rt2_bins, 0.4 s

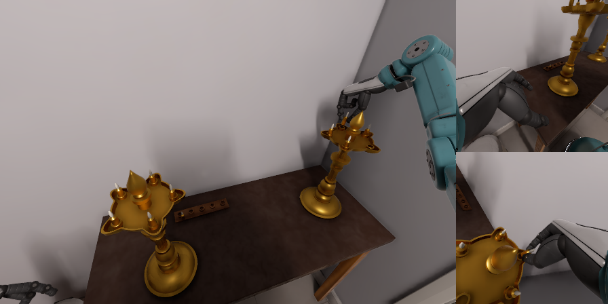R 558 -560 359, 0 0 -100, 93 38 0, 2, tips 16 35 124, 17 57 125, 6 46 63. L 362 315 149, -18 -65 -74, -96 26 0, 48, tips 15 -4 125, 15 -90 126, 6 -44 74. Base. Head -18 38. Camera 145 -27 652, 75 -24 -62, -31 -95 0

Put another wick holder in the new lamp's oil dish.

0 128 128 120 128 128 128 255 128 128 128 128 128 128 128 128 128 128 128 128 128 128 128 128 128 128 128 128 128 128 128 128 128 128 128 128 128 128
